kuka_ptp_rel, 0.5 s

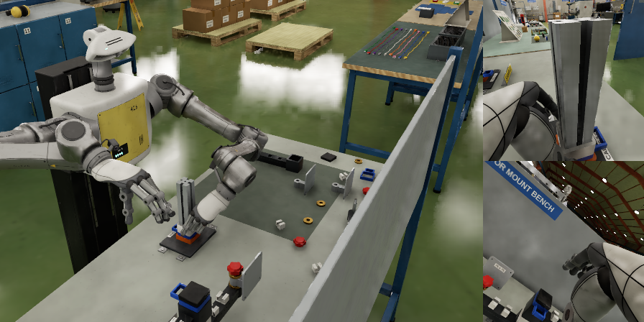R joints 73 109 -63 135 50 -49 70, 586 -409 345, 45 -6 -89, 89 1 45, 104, tips 9 -10 133, 25 112 135, 6 113 135, -11 113 131. L joints 60 26 -52 107 98 -73 5, 459 -101 62, -51 -3 -86, -5 100 0, 42, tips 12 -10 134, 16 -90 135, 7 -47 78, -11 -43 69. Torso joints 621. Base. Camera 1164 -994 940, -44 75 -50, 86 51 1

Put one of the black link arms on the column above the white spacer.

L: PTP_REL {A1 1.57, A2 0.02, A3 1.25, A4 -1.29, A5 1.62, A6 -1.14, A7 -0.17}
L: GRIP(40.4)
L: SET_middle({middle_x 0.0, middle_y 0.3, middle_z 1.1})
